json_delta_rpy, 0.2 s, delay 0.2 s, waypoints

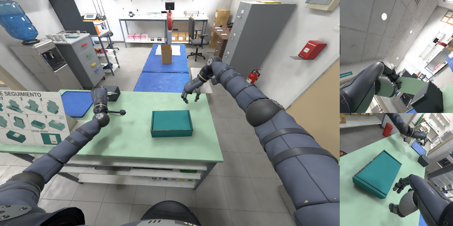R 661 -72 153, 1 -12 -99, -12 99 -12, 36, tips 15 21 124, 24 72 125, 6 72 125, -10 40 66, -21 39 60. L 666 452 171, 76 48 -43, -48 -2 -88, 0, tips 16 -42 123, 24 -51 125, 6 -50 125, -10 -41 57, -21 -41 52. Base. Head 5 47. Camera 130 7 599, 68 6 -73, 9 -100 0

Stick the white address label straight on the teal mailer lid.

{"right": {"position": {"x": 0.4, "y": -0.3, "z": 0.1}, "rotation": {"roll": -0.1, "pitch": -0.1, "yaw": -0.2}, "thumb": {"thumb_x": 0.3, "thumb_y": 0.4, "thumb_z": 0.1}, "index": {"index_x": 0.0, "index_y": 0.5, "index_z": 0.0}, "middle": {"middle_x": 0.0, "middle_y": -0.2, "middle_z": 0.1}, "ring": {"ring_x": -0.1, "ring_y": -0.6, "ring_z": -0.5}, "little": {"little_x": -0.5, "little_y": 0.0, "little_z": 0.0}}, "left": {"position": {"x": -49.0, "y": -98.7, "z": 6.6}, "rotation": {"roll": -0.4, "pitch": 0.8, "yaw": -0.9}, "thumb": {"thumb_x": 5.9, "thumb_y": -38.2, "thumb_z": -24.2}, "index": {"index_x": -5.7, "index_y": 19.2, "index_z": -10.7}, "middle": {"middle_x": -2.9, "middle_y": 21.3, "middle_z": -14.2}, "ring": {"ring_x": -0.7, "ring_y": -2.5, "ring_z": -1.5}, "little": {"little_x": -0.2, "little_y": -1.2, "little_z": -1.2}}, "head": {"pan": -0.5, "tilt": 0.0}}
